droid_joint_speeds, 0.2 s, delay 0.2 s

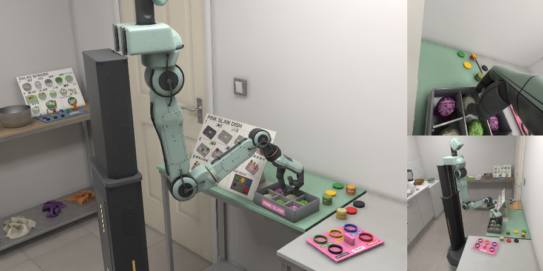R joints 7 0 120 -11 -84 17, 556 -76 70, 2 1 -100, 90 -43 2, 10, tips 20 36 149, 21 77 150, 8 52 90, -13 48 80. Torso joints 701. Base. Camera -447 -1449 891, 39 86 -33, 90 -43 -4

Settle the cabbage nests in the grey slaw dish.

[0.01, 0.00, -0.06, 0.01, 0.06, 0.00, 0.92, 0.000, 0.000, 0.000, 0.000, 0.000, 0.000, 0.000, 0.000, 0.000, 0.000, 0.000, 0.000, 0.000, 0.000, 0.000, 0.00]
